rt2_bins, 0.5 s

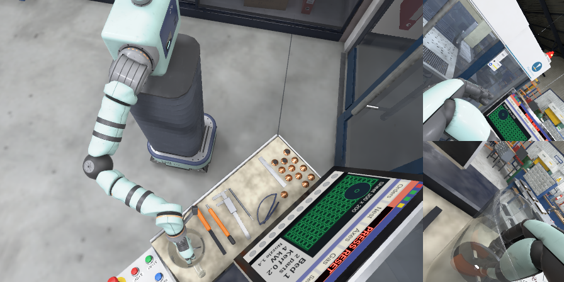R 284 -703 69, 3 -5 -100, 52 -85 6, 11, tips 13 33 105, 18 55 105, 4 57 105. L 333 86 498, 6 -100 8, -99 -5 14, 81, tips 13 10 103, 18 -89 104, 3 -89 105. Camera 357 -670 1111, -7 33 -94, 98 21 0

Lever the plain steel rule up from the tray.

0 129 127 142 128 128 128 224 128 128 128 128 128 128 128 128 128 128 128 128 128 128 128 0 128 128 128 128 128 128 128 128 128
